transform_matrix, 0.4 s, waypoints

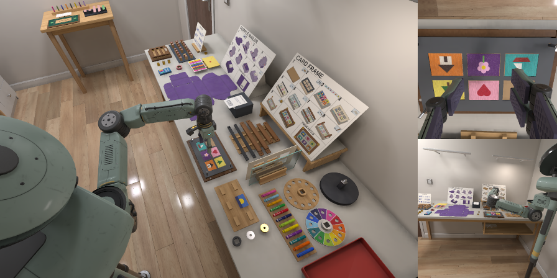R 706 -87 88, 0 0 -100, 68 73 0, 59. Base. Camera 140 -405 920, 56 30 -77, 43 -90 -4
matrix: -0.733 0.680 -0.004 0.706 0.680 0.733 0.005 -0.087 0.006 0.000 -1.000 0.088; gripper: 0.059
base: 0.000 0.000 0.000

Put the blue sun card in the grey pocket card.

matrix: -0.727 0.686 0.004 0.619 0.686 0.727 0.001 -0.215 -0.003 0.003 -1.000 0.089
